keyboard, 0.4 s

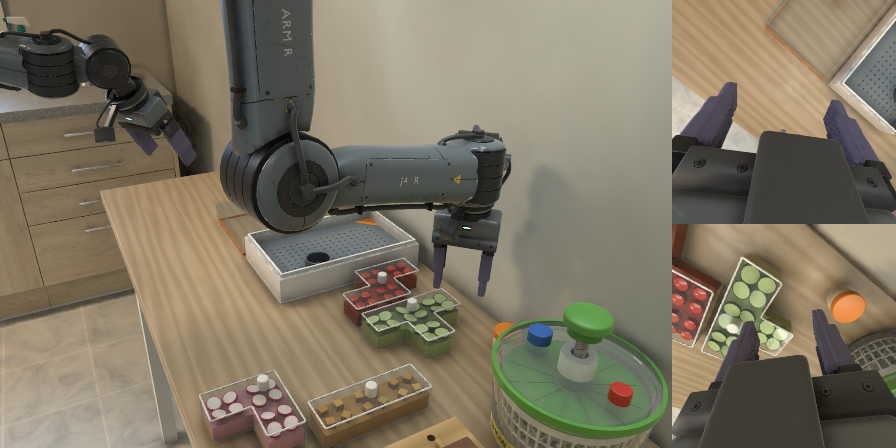R 197 476 751, -1 100 0, 95 0 -32, 58. L -315 350 1008, 27 87 42, 84 0 -54, 94. Base. Camera 575, 0 45 90, 100 0 0

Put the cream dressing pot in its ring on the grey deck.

R> d60 f17 s39 e16
